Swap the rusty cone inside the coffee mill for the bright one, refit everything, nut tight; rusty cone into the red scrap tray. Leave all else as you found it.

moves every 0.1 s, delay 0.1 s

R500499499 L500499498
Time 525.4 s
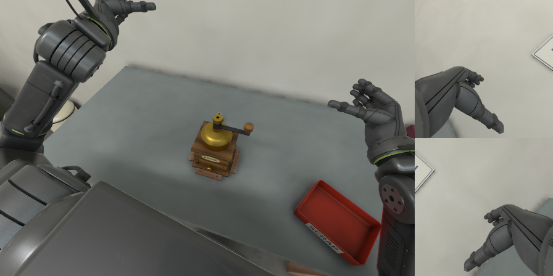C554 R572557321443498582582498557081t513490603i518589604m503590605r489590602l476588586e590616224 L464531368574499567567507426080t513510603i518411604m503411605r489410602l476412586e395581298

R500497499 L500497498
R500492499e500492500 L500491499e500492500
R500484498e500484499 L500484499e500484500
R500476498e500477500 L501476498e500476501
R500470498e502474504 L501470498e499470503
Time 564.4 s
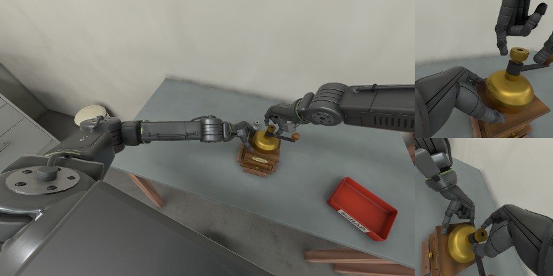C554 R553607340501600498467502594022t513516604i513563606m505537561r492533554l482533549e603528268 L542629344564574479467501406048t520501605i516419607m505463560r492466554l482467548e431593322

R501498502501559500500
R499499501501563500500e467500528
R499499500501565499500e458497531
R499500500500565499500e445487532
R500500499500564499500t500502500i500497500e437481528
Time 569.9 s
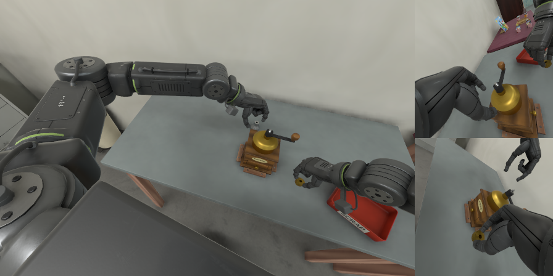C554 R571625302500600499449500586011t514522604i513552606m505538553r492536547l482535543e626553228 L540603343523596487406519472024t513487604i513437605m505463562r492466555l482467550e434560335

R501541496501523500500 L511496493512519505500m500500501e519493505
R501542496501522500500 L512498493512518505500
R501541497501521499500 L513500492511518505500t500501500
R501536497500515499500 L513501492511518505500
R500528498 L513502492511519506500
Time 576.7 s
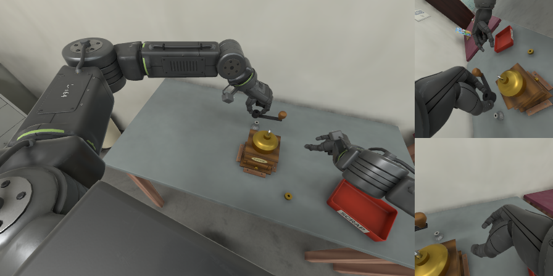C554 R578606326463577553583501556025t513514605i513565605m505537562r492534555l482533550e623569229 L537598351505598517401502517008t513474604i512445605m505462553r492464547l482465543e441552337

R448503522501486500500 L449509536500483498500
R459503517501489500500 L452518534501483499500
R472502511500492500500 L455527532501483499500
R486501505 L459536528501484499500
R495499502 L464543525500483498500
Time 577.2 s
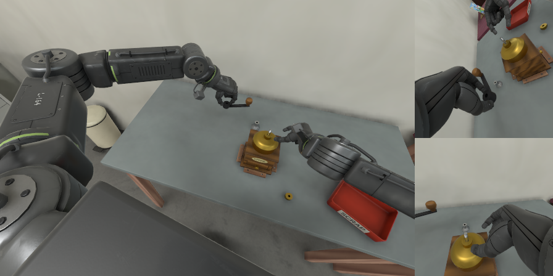C554 R559608334455576546571500570025t513514605i513565605m505537562r492534555l482533550e617574245 L516606368503598519401505490008t513474604i512445605m505462553r492464547l482465543e424555331

L471550520501483498500
R500499499 L477554516501482498500
L483558511501482498500
L488560508501482498500e507527498
L492560505501483498500
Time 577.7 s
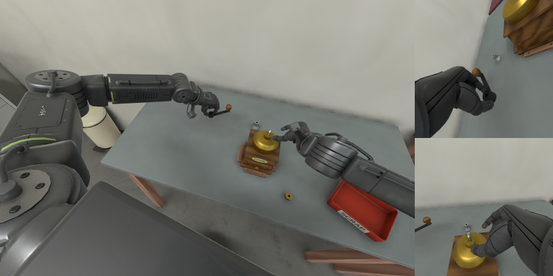C554 R558608335454576546571500571025t513514605i513565605m505537562r492534555l482533550e617574246 L504630376501598519407508464008t513474604i512445605m505462553r492464547l482465543e419564328

L494557503501485498500
L497545501501490499500
L499531500
L501516499
L501508498500499500500
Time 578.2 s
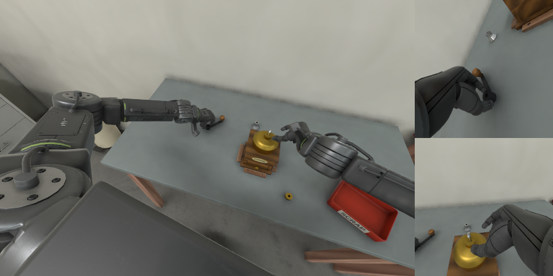C554 R558608334454576546571500571025t513514605i513565605m505537562r492534555l482533550e617574246 L501651378499598520415510449008t513474604i512445605m505462553r492464547l482465543e422576326

hold
hold
hold
Lt500490497i502512496
hold
L501500499
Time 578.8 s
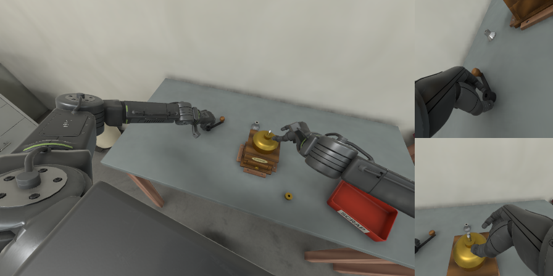C554 R558608335454576546571500571025t513514605i513565605m505537562r492534555l482533550e617574246 L501653378499598520415510448008t513474604i512445605m505462553r492464547l482465543e423578326

R501499499
hold
hold
hold
R498502500 L500499499t501492498i501509498
R495506503 Lt500497499i500503499
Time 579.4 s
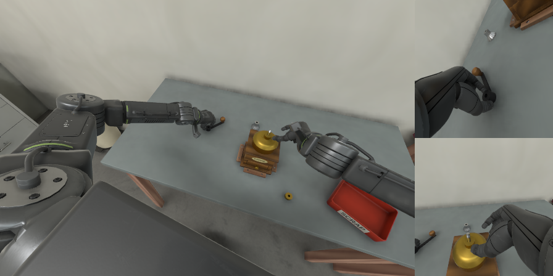C554 R558607335454576546571500571025t513514605i513565605m505537562r492534555l482533550e617574246 L502653378499598520415510448008t512474604i513445605m505462553r492464547l482465543e423578326

R491512507 Lt500501500i500499500
R488517510 L500499499t500501500i500499500
R489518509e490510512 Lt500502500i500499500
R492517507t500503500i500497500e492508509 Lt500502500i500498500
R495512503501500500500t500505500i500495500 Lt500507500i500494500m500500501r500501501l500501501
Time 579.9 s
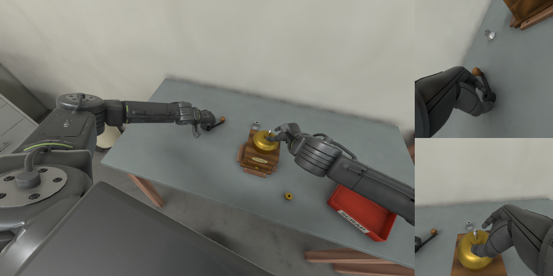C554 R555613338454576546571500571025t513514605i513565605m505537562r492534555l482533550e613578250 L502653378499598520415510448011t512476604i512443605m505462553r492464547l482465543e423578326

R497507501t500505500i500495500 L500498499t500509500i500492500m500501504r500501504
Rt500505500i500495500 L500494498i500495500m500502506r500501503l500501502
R500501499t500505500i500495500 L500488498t500502500i500499500m500501506r500502504l501501505
Rt500505500i500495500 L501476497500499499500t500505500i500496500m500500505r500501504l501501504
Rt499505500i500495500 L502466496498498497500t500510500i500490500l500500503
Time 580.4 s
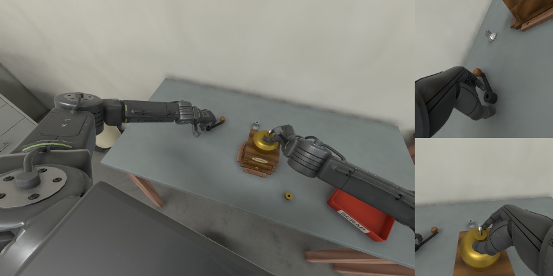C554 R553617339454576546571500571015t513520605i513558605m505537562r492534555l482533550e612579251 L502651378499598520415510448022t512485604i512436605m505464559r492466551l482466546e423577326

Rt499505500i500494500 L503457495494495494500t500516500i500485500m500500502r500500503l500500501
Rt500502499i500497499 L504454494491492491500t501517500i501484500l500500501e489479501
R500499499t501506498i501493498m500500499r500500499l500500499 L507457492488490488500
Rt501511496i502489496m500500497r500500497l500500498 L511462489487489487500i500495500
R500498499t501512496i502488496l501500498 L515470486487488487500
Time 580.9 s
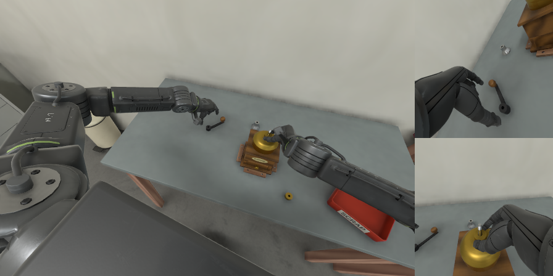C554 R553617339454576546571500571011t513523605i513555606m505537562r492534555l482533550e612579251 L504633376508599511421513439051t513504604i513417605m505464562r492467555l482466549e418569326

Rt501513497m500500497l501500498 L519477482487488487500l500501501
R500496498m500500497r500500498l501500498 L522484479487488487500
R500495499t501512497r500500498l500500498 L525489476487488486500
R500491499m500500497r500500498l500500498 L527493474487488486500
R500486499 L529496472487488486500
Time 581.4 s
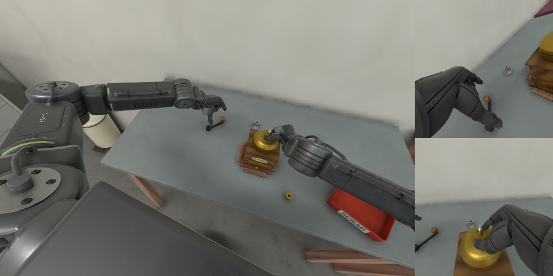C554 R553616339454576546571500571009t513524604i513554605m505537557r492534552l483533547e612579251 L513623367528596494437513423053t513505604i512416605m505464562r492467555l482467550e417570325

R501479498m500500498r500500498l500500498 L530498471487488487500
R500474498m500500498r500500498 L531499470488489487500
R500472499e504484504 L532500470488489487500e515522499
R500472499m500501498r499501498l500501499e503483505 L532501470488488487500e517524498
R500473499e503485504 L532505471488489487500
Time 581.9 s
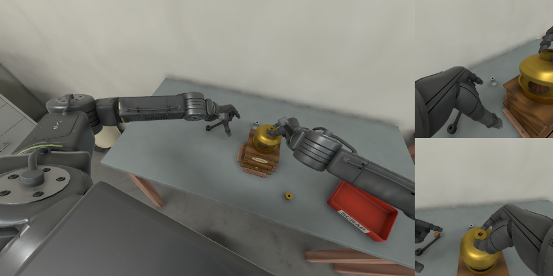C554 R553607339454576546571500571009t513524604i513554605m506537554r492534549l482533544e613575252 L527622354549585482455507411053t513505604i512416605m505464562r492467555l482467550e421578325

R500475499e503487503 L530509473489490489500
R500480499 L525515480493494493500
R500486499 L518518488497497496500
R500492499 L510517494
L503513497
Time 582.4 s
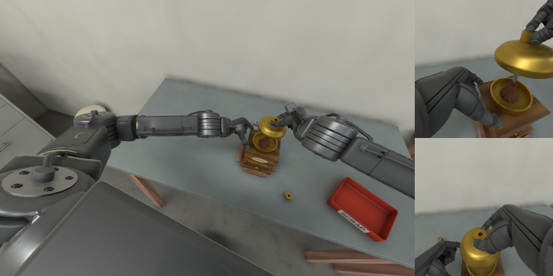C554 R553597339454576546571500571010t513524604i513554605m506538553r491535548l482534544e614569253 L540626344563575478467500405053t513505604i512416605m505464562r492467555l482467550e429590322

L500508499
L499507499t498499500
hold
Lt495499500
Lt494499500i498501499
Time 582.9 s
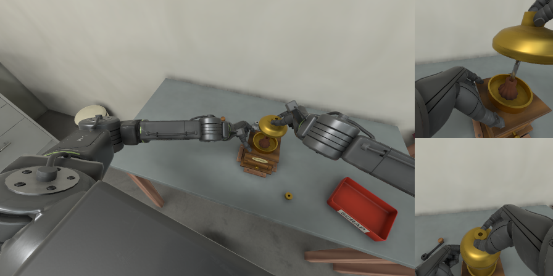C554 R553596340454576546571500571010t513524604i513554605m506538553r491535548l482534544e615569254 L541629344564574478467500405054t517506604i514416606m505464562r492467555l482467550e431592322

Lt493499500i497501499
Lt492498500
R501499499
R507499496500501500500 Lt491498500i496502500
R516500491500502500500 Lt490497500
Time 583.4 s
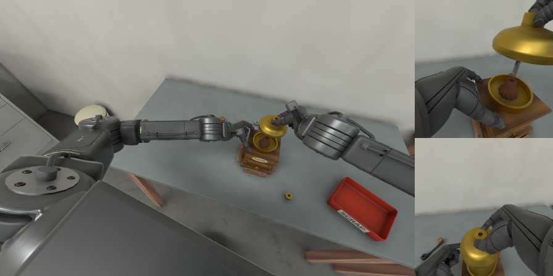C554 R554596340454576546571500571010t513524604i513554605m506538553r491535548l482534544e615569254 L541629345564574478467501405054t516506604i514415605m505464562r492467555l482467550e431592322

R531500484500504500500
R544502478500506500500e520492461 Lt489497500i496502501
R553508474500507500500 Lt489497500i496503501
R555516473499508500500 Lt489497500
R551527474499508500500 Lt488497499i496503500
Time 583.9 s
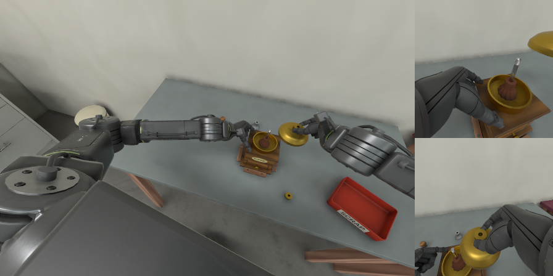C554 R571598331458576550576500565010t513524604i513554605m506538553r491535548l482534544e621567241 L541629345564574478467500405053t515506605i513415605m505464562r492467555l482467550e431592322

R546537477499508500500 Lt495496501i499504501
R538547481500508500500 Lt497492502i500509502m500500498r500499498l500500498
R531554484500508499500e499514478 Lt498487502i500514502m500500497r500500497l501500498
R522559488499509499500e496519489
R515562491499509499500e492524498 Lm500500497r500500498l501499498
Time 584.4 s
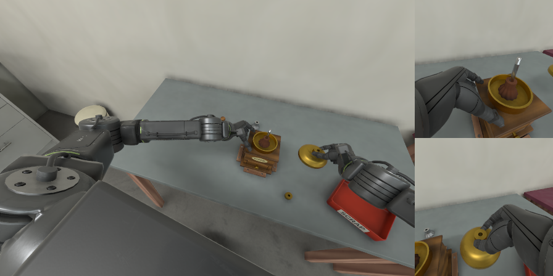C554 R589617322465576554584500555010t513524604i513554605m506538553r491535548l482534544e624571223 L541629345564574479468501405050t517503606i514417606m505463560r492466553l482467548e431592322

R510563494500509500500t502512497r500501499l500501499e489529503 Lt496490501m500500497r500500498
R507561495500508500500e488529505 Lt495493500i498509501r500500498l500500498
R503548497 Lt495497500i498506501m500500497r500500498l500500498
R501533498 Lt495499500i498504501r500500498
R501519499 Lt495500500i498502500m500499499r500499499l500499499
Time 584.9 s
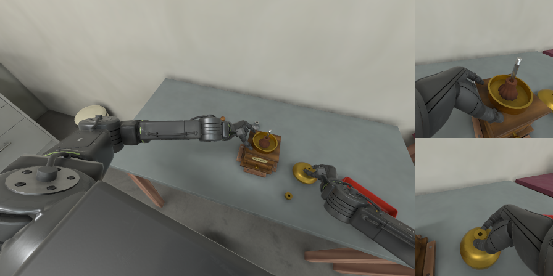C554 R594644320471577557589500545010t514524604i513554605m506538553r491536547l482535543e620583223 L541629345564574479468501405046t518500606i515419606m505463556r492466551l482467546e431592322

R500510500500501500500 Lt495501500i498501500m500500501
R500503500 Lt495500500i498503500m500500502r500499501l500500501
Li498502500
Lt495502499i498501500
Lm500500502r499500501l500500501
